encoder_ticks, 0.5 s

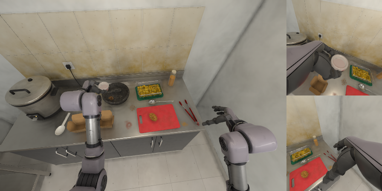R joints 11 22 130 12 -91 68, 518 -331 456, 41 41 -82, 71 -71 0, 96, tips 15 -12 123, 26 105 124, 5 106 125, -16 106 122, -40 102 103. L joints 33 -5 101 -6 -79 59, 671 229 490, 50 -50 -71, -71 -71 0, 25, tips 15 -17 124, 23 -70 125, 5 -45 63, -12 -43 56, -28 -40 51. Torso joints 718. Base. Head 0 52. Camera 235 0 975, 62 0 -78, 0 -100 0
2174,2298,3528,2181,1008,2827,96,15,-12,123,26,105,124,5,106,125,-16,106,122,-40,102,103,2429,1992,3201,1976,1148,2721,25,15,-17,124,23,-70,125,5,-45,63,-12,-43,56,-28,-40,51,718,0,0,2048,2048,2634

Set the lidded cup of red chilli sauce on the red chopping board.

2174,2297,3528,2181,1007,2826,96,15,-12,123,26,105,124,5,106,125,-16,106,122,-40,102,103,2429,1993,3201,1976,1147,2721,10,18,-35,121,21,-53,120,5,-45,63,-12,-42,56,-27,-40,51,718,51,-141,2088,2048,2635
